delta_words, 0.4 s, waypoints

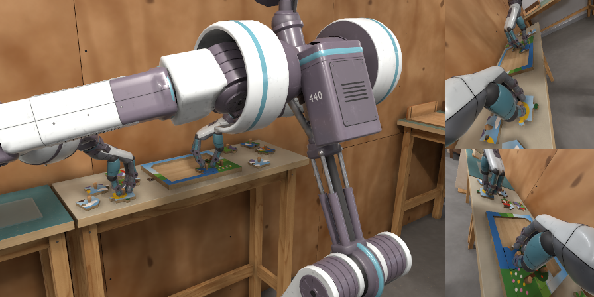R -61 505 1412, -7 100 -2, -99 -7 15, 18, tips 22 38 154, 34 75 155, 9 77 154. L -322 520 1211, 3 100 3, -52 4 -85, 10, tips 22 -42 153, 34 -74 154, 9 -72 155. Base. Camera 552, 0 31 95, 100 1 0

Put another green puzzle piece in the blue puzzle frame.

R right 18 up 34 away 23 cw 9 open 16t500493500i499510500m500508500 L right 0 tipaway 0 close 10t500495500i500507500m500507500 B500500500
